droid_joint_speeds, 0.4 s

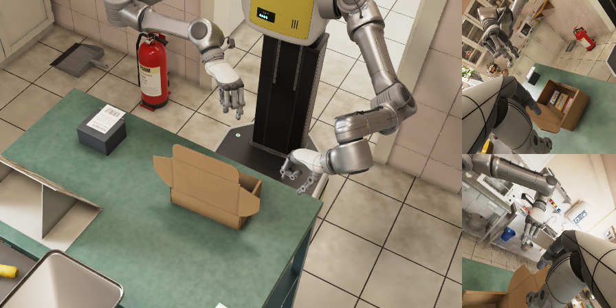R joints 75 47 -65 123 44 -51 44, 617 59 1153, 32 24 -92, 47 80 38, 26, tips 14 21 134, 17 80 136, 7 47 80, -11 44 71. L joints 60 49 -22 71 106 -98 -84, 720 294 1083, 25 -21 -95, 37 92 -11, 26, tips 14 -21 134, 17 -80 136, 6 -47 81, -11 -44 71. Torso joints 751. Base. Camera 1736 526 2362, -61 -25 -75, -43 90 5

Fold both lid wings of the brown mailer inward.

[0.18, 0.44, -0.23, -0.17, 0.97, 0.78, -1.41, 0.74, 0.000, 0.000, 0.000, 0.000, 0.000, 0.000, 0.000, 0.000, 0.000, 0.000, 0.000, 0.000, 0.02, -0.14, 0.02, 0.01, -0.05, 0.11, -0.14, 0.75, 0.000, 0.000, 0.000, 0.000, 0.000, 0.000, 0.000, 0.000, 0.000, 0.000, 0.000, 0.000, 0.000, 0.000, 0.000, 0.000]
